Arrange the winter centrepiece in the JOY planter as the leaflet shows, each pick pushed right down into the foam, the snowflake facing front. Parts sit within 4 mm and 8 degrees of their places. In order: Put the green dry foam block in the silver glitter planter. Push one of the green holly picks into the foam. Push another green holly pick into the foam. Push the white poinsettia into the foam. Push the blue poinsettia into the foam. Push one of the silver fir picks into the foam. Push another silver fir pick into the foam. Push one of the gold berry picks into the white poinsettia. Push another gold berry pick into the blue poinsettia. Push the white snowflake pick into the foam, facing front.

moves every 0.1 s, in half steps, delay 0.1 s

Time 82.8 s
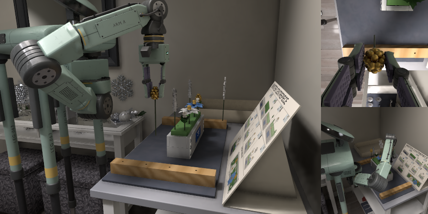C513 R492529447499600500595501470029e422504405

R535458586501502499500e582464517
R557460579e598466524
R568464571e606472527
R571474565e615490524
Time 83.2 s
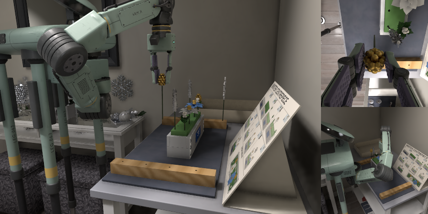C513 R502521464499600500595501469029e441498409

R562506557500500497500e592502518
R550540544e572522504
R528554525e552540490
R511546508e528538486
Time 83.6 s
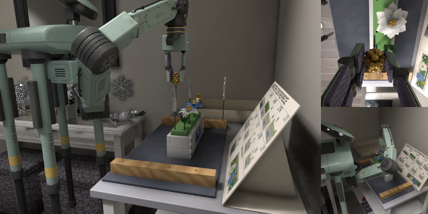C513 R512526473499600500595500469029e458501411

R501528501
hold
R500500500
hold
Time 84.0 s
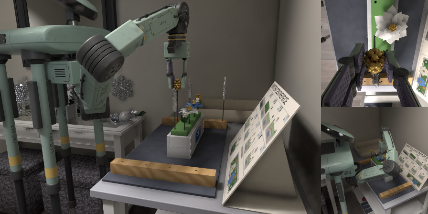C513 R512529473500600500595500469029e459504410

R501502499
R500508494
R500514489
R500514489
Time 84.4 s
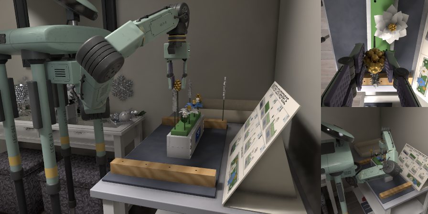C513 R512531472500600500595500469029e458505409

R500512494
R500512500
R500516500
R500526500
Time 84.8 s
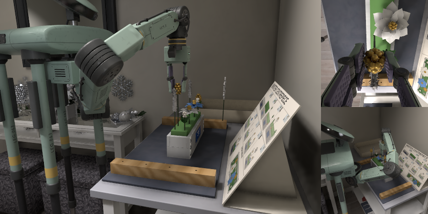C513 R512534472500600500595500469029e458507408

R500534500
R500538500e496514490
R500536500e494510492
R500532500
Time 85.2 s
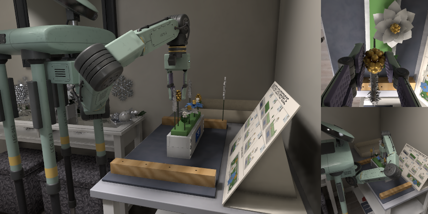C513 R512541472500600500595500469029e458509406

R500526500
R500516500
hold
R501504499
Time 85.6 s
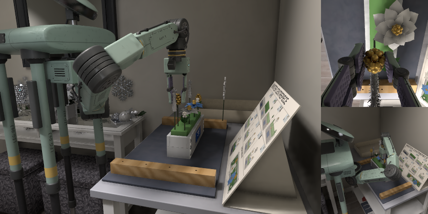C513 R512543472500600500595500469029e458510405

R500496500
R500494500
hold
hold
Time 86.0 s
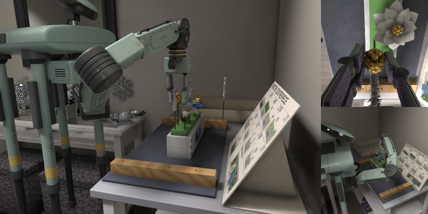C513 R512542472500600500595500469029e458510406

hold
R500502500
R500506500500500500517
R500506500
hold
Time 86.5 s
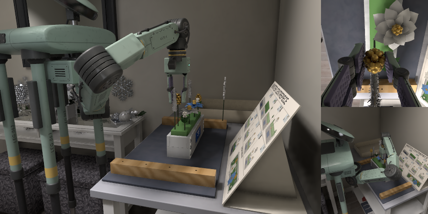C513 R512543472500600500595500469033e458510405

hold
hold
hold
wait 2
R500478500
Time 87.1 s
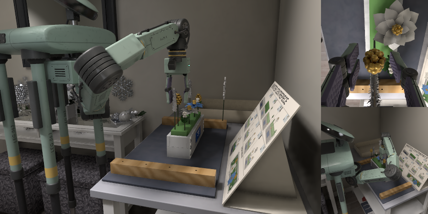C513 R512543472500600500595500469046e458510405

R501454504
R509434523e514460528
R518430544e530448544
R531446574e564460555
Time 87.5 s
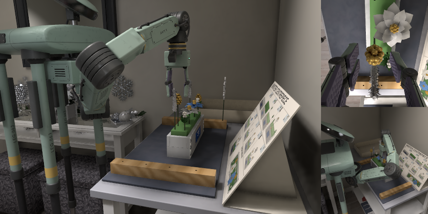C513 R513533474500600500595500469046e461503411

R540472596e591478562
R545486607501500501500e605492571
R544488609e599496579
R544488606e585492585
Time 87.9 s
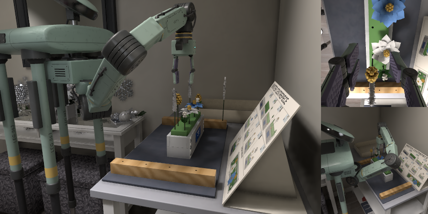C513 R522526494499600500595501469046e481500425

R545488607500500500500e585500590
R545488610e578498597
R545490610e561494600
R543488607501498499500e545488602
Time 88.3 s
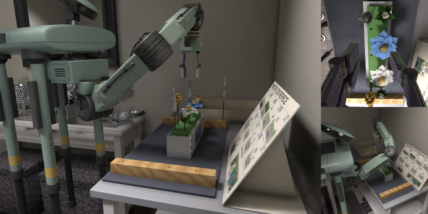C513 R531524516497600499595502469046e496499445

R544490609503498500500e550502609
R544504603e550520603
R541524598
R530558569
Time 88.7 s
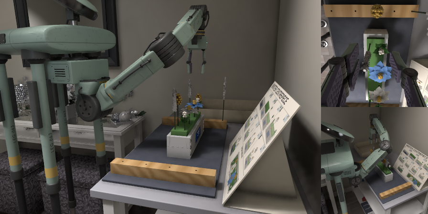C513 R540523538496600500595503470046e506501467

R517584540501500499500
R509584514e520536486
R504562504e510522482
R500532500
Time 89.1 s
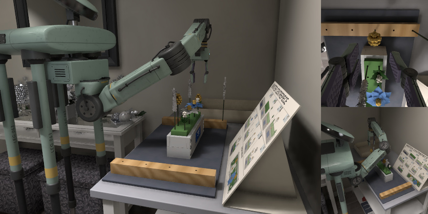C513 R543538546497600500595503470046e510508468

hold
hold
R500500500
hold
Re492484497
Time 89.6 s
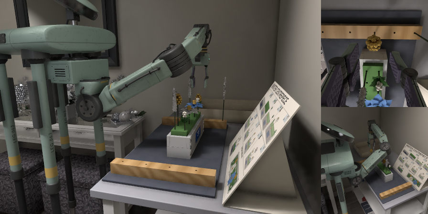C513 R543540546497600501595503470046e511508467

Re482468499
Re477464497
hold
R501500499
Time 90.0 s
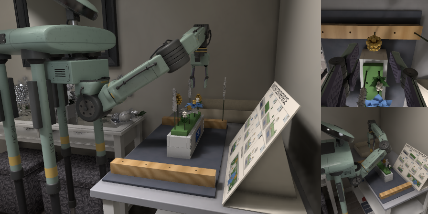C513 R543540546497600500595503470046e507503467

hold
hold
hold
R500518500e510516496
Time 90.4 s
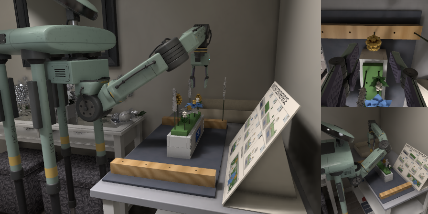C513 R543540546497600501595503470046e507503467

R500538500e520534491
R500554500e518540484
R499558501
R497554500
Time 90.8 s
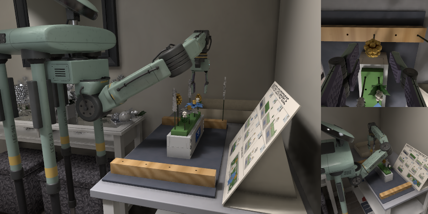C513 R543550546497600501595503470046e511510464

R497546500
R500528500
hold
R500500500
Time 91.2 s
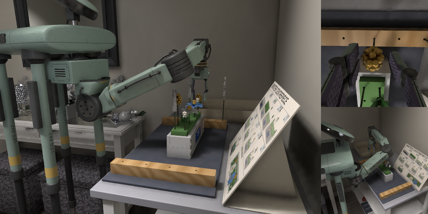C513 R543556546497600500595503470046e512513463

R500500500500500500470
R500500500
hold
hold
hold
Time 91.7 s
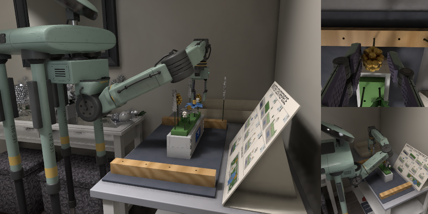C513 R543556546497600500595503470031e512513463

hold
hold
hold
hold
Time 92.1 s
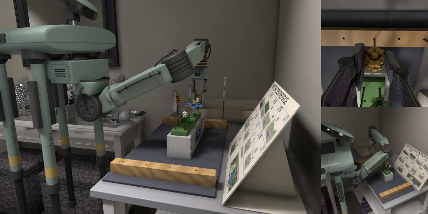C513 R543556546497600500595503470029e512513463

hold
R500480500
R500460500e492478506
R500442500e489470511
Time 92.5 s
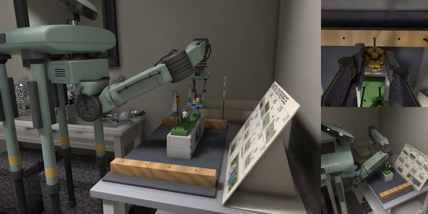C513 R543554546497600501595503470029e511511464

R499430499e486468514
R493416496e483464514
R484410487499500499500e479460510
R465418470e475464486
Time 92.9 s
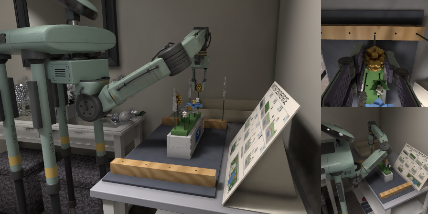C513 R542538545497600501595503470029e508503466

R446438455e483490460
R431460442499500499500e483502441
R428476434e477502429
R436480422500502500500e467498422
